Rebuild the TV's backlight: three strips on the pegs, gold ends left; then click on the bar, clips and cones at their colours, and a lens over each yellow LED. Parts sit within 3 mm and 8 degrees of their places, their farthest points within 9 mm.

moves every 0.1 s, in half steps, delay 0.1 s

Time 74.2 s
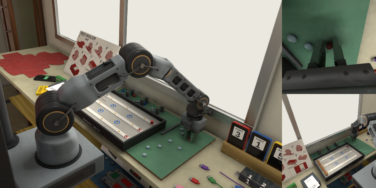C528 R565670474500600500570500429020e500571447

hold
R500500500
R500500500500500500480
hold
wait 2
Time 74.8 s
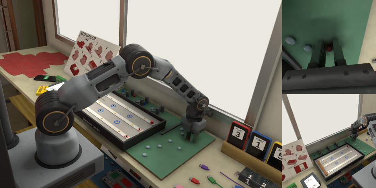C528 R565670474501600500570500429014e500571447

hold
hold
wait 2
R498480499
R492460500
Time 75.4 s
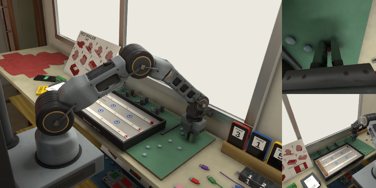C528 R565670474501600500570500429012e500571447

R468444503
R440444505
R419454505
R404470507
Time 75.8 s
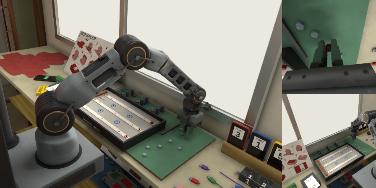C528 R556659475501600500570499429012e491558446

R396484507
R391492507
R392498505
R392502505
